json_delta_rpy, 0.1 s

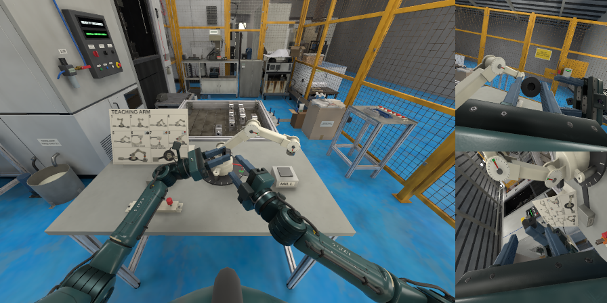R 478 -27 248, 86 50 7, -10 31 -95, 56. L 537 9 256, 25 -94 25, -97 -26 1, 37. Base. Head 0 36. Camera 117 0 570, 81 0 -59, 0 -100 0

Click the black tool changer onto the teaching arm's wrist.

{"right": {"position": {"x": 12.4, "y": 6.3, "z": 1.3}, "rotation": {"roll": -0.4, "pitch": 0.0, "yaw": -0.2}}, "left": {"grip": 0.00}}
